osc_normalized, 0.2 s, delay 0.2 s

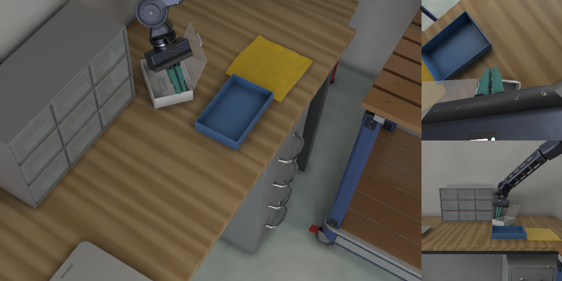R 739 487 84, -48 22 -85, 42 91 0, 5. Camera 135 1343 1337, 29 -49 -82, -85 -53 1

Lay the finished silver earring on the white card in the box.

[0.108, -0.094, -0.018, 0.018, 0.052, 0.086, 0.89]
